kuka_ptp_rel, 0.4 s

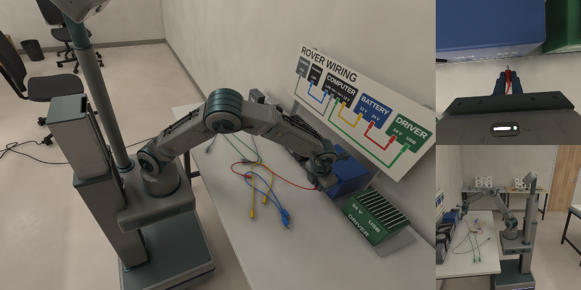R joints 51 38 28 88 -11 40 -23, 616 -300 857, 35 -1 -94, -1 -100 0, 12. Torso joints 384. Base. Camera 21 -631 1540, 31 67 -67, 92 -38 4

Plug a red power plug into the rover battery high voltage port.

PTP_REL {A1 -1.92, A2 2.56, A3 -0.44, A4 -4.87, A5 -0.17, A6 1.69, A7 0.49}
GRIP(0.0)
